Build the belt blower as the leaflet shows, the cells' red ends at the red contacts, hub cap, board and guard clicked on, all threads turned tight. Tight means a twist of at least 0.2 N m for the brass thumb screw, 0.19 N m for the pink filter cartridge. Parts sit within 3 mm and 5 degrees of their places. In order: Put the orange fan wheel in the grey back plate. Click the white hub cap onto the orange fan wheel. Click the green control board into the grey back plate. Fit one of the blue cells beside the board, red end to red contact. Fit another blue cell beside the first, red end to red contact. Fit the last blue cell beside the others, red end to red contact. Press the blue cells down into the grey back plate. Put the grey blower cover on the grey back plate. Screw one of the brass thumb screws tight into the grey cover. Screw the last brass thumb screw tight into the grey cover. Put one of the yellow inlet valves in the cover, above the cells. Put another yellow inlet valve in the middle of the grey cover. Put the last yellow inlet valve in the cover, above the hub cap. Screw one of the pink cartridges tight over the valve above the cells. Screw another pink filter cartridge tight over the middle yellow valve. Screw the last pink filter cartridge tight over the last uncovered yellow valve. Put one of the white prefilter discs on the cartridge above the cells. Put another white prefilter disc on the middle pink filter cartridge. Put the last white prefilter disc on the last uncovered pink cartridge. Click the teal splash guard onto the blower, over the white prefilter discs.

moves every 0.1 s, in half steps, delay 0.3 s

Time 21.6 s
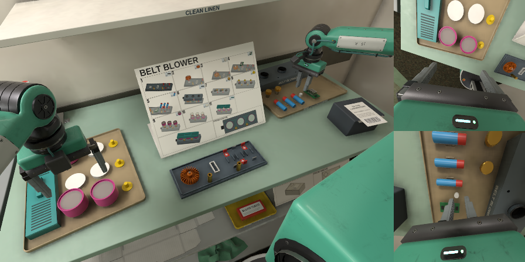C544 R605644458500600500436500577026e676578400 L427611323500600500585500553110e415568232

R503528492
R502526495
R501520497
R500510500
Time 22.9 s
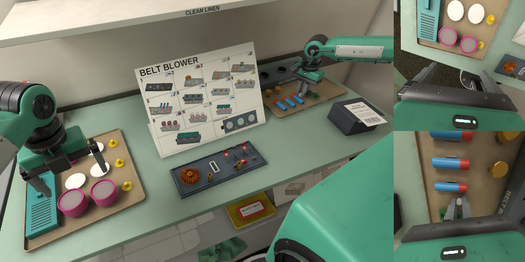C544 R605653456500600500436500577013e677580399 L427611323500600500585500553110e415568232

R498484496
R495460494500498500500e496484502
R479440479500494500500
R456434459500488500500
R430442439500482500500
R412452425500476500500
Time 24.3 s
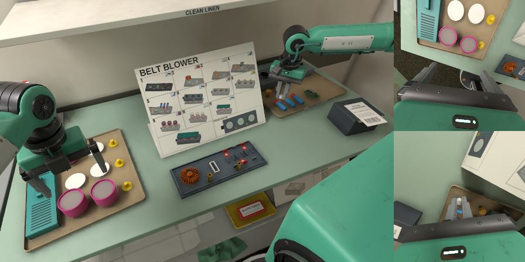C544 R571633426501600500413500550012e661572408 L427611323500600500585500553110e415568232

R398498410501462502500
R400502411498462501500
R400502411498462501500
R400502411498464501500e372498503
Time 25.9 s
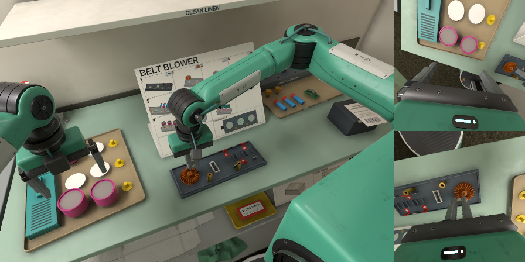C544 R490640355501600500408501461012e568574404 L427611323500600500585500553110e415568232

hold
hold
R504500503
hold
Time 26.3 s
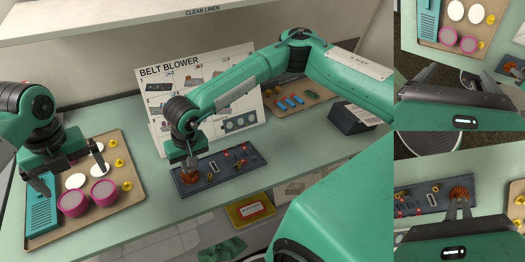C544 R488642353500600501409500459012e565575402 L427611323500600500585500553110e415568232

R505498502
hold
hold
hold
hold
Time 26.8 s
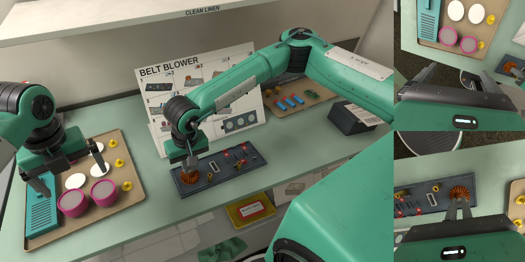C544 R489642354500600500409500459012e566575402 L427611323500600500585500553110e415568232

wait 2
R502500499
R501504497498500501500
R501508497
R502508499
R504506498
R504506498
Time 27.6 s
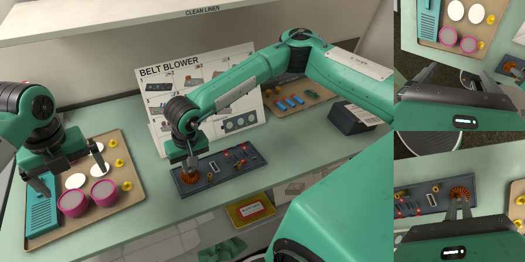C544 R489643354500600500409500459012e566576403 L427611323500600500585500553110e415568232

R502508499
R502508499
R502506499
hold
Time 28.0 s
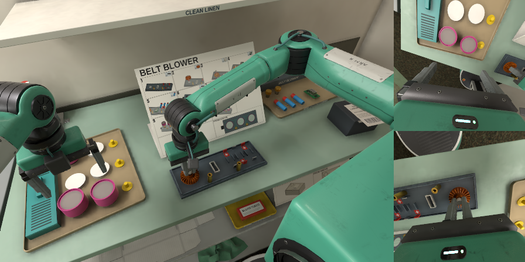C544 R488645354500600500409500459012e566577403 L427611323500600500585500553110e415568232

hold
R503504501
R503508501
R503512501
R503516501
R504520500
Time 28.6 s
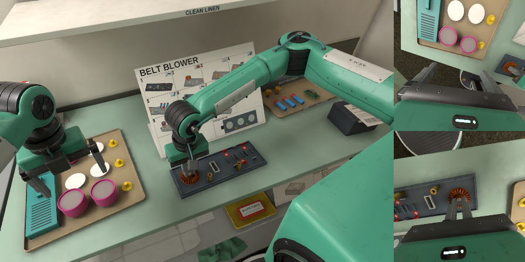C544 R488646353500600500409500459012e566577402 L427611323500600500585500553110e415568232

R504524498
hold
R504522498
R504512498
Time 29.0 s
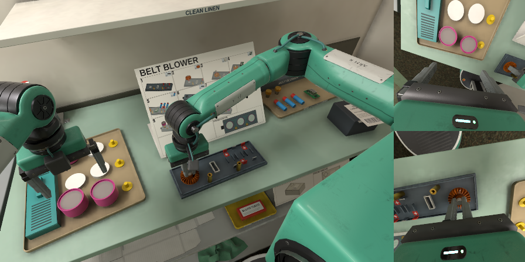C544 R488646354500600500409500459012e566578403 L427611323500600500585500553110e415568232

R504504498
R504502498
hold
hold
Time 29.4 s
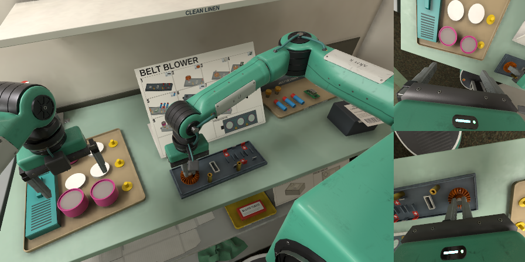C544 R488646354500600500409500459012e566578402 L427611323500600500585500553110e415568232

hold
R502498499
hold
hold
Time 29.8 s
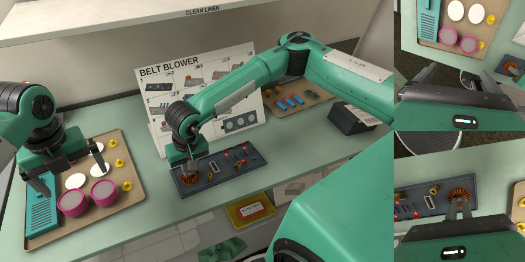C544 R488646354500600500409500459012e566578402 L427611323500600500585500553110e415568232

hold
R502498499500500500517
hold
hold
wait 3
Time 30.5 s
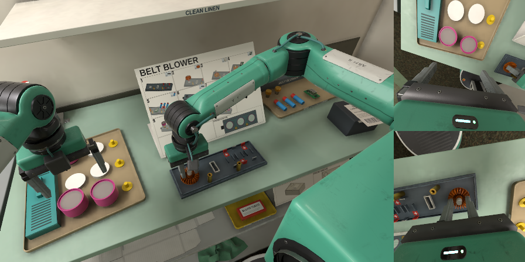C544 R488646353500600500409500459029e566578402 L427611323500600500585500553110e415568232

R512480507501500502510
R526462516
R553462539500500500500
R578476559
R598484577
R608490583
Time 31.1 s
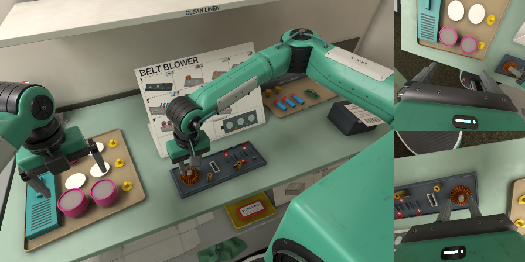C544 R489644355500600500409500459039e568575404 L427611323500600500585500553110e415568232

R610494584
R611496586
R610496584500498500500e630496516
R610498584e635496507
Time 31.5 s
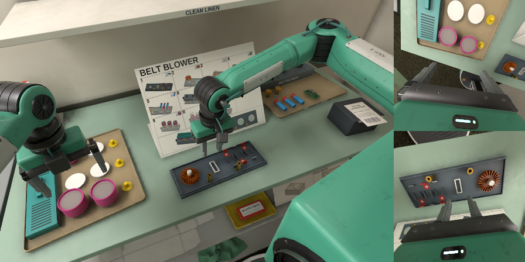C544 R506639368500600500409500459039e590573413 L427611323500600500585500553110e415568232

R611500586e632498497
R611502586
R609502585
R610502582
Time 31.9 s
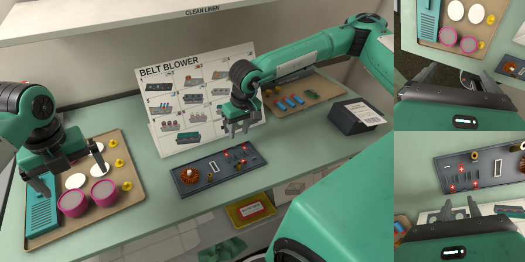C544 R531638388499600500409499458039e619573417 L427611323500600500585500553110e415568232

R610502584
R609502585502498499500e602506463
R610504586e590500460
R611504586
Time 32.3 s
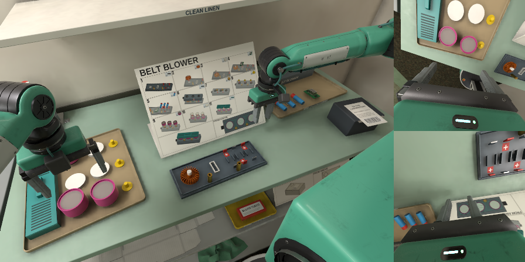C544 R554639406499600500409499458039e646574414 L427611323500600500585500553110e415568232

R610504582
R609502585
R609504585
R608504583
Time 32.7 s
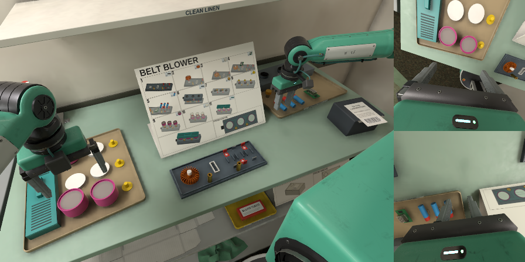C544 R577640424499600500409499457039e667575405 L427611323500600500585500553110e415568232

R602504577e533500472
R595504571500498500500
R578502559
R561502546
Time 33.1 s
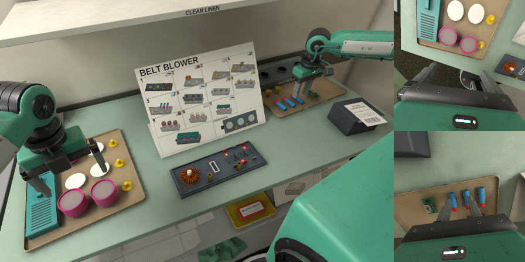C544 R599641442499600500409499458039e680578397 L427611323500600500585500553110e415568232

R533500526
hold
hold
hold
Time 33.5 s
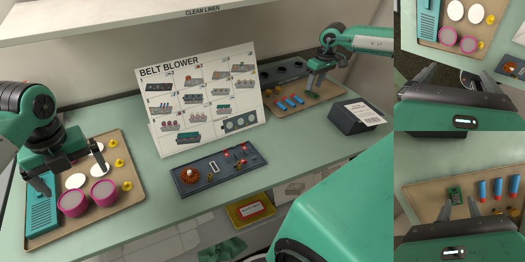C544 R616642455499600499410499457039e685578393 L427611323500600500585500553110e415568232

hold
hold
R498498496
hold
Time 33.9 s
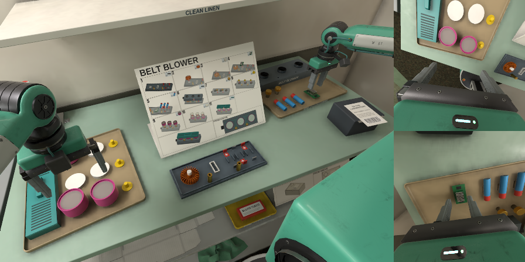C544 R618642456499600500410499457039e685578393 L427611323500600500585500553110e415568232

R498498496
hold
hold
hold
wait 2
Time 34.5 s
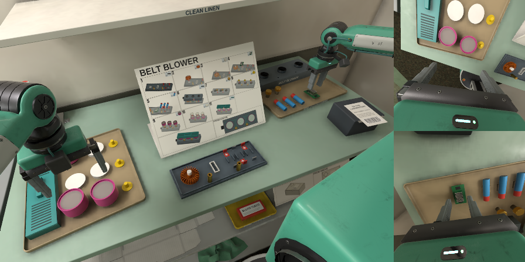C544 R617642456499600500410499457039e685578393 L427611323500600500585500553110e415568232

hold
R501516497501500497500
R501534497
R501540497
R500530500
R501516497
hold
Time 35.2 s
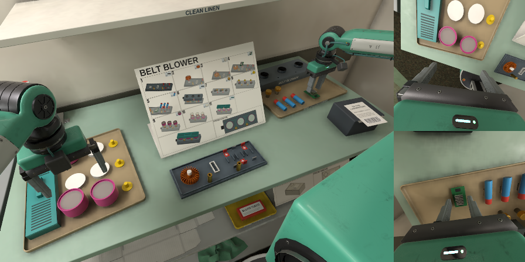C544 R617647456501600500410500457039e684579393 L427611323500600500585500553110e415568232

hold
hold
R499498498500500500460
hold
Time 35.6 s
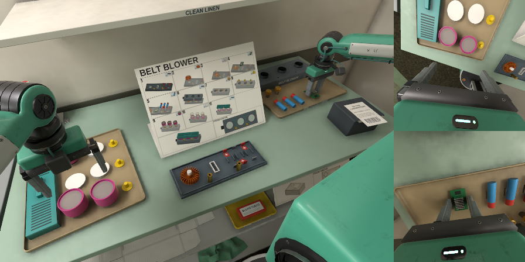C544 R617650456500600500410500457039e684580394 L427611323500600500585500553110e415568232

hold
hold
R502494499
R501476497
R496454496
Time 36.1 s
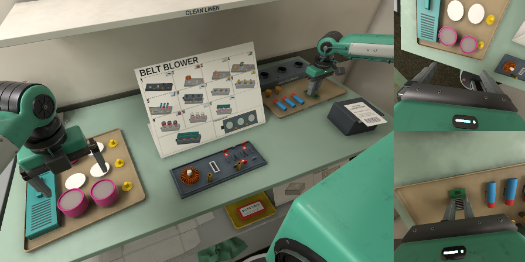C544 R617650456501600500410500457018e684580394 L427611323500600500585500553110e415568232

R484432486
R469420473e496476502
R446418453
R423426433500500500500
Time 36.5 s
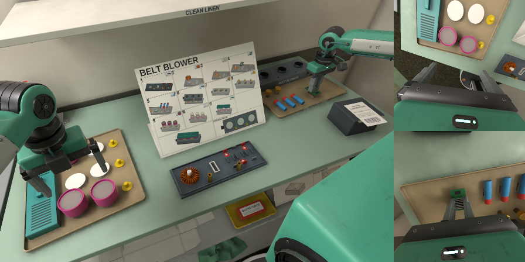C544 R616644455500600500410500457018e684579393 L427611323500600500585500553110e415568232

R407440419
R400454415
R397466413
R398476410498502501500e439476539
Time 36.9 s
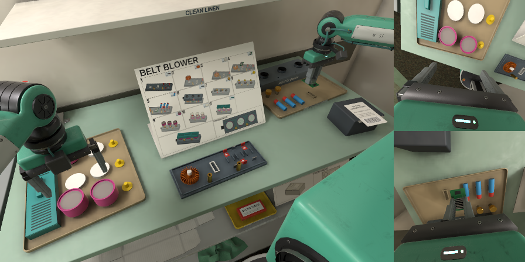C544 R606630447500600501410501457018e683575394 L427611323500600500585500553110e415568232

R395482409
R395486409
R394494407
R394498407e400480542
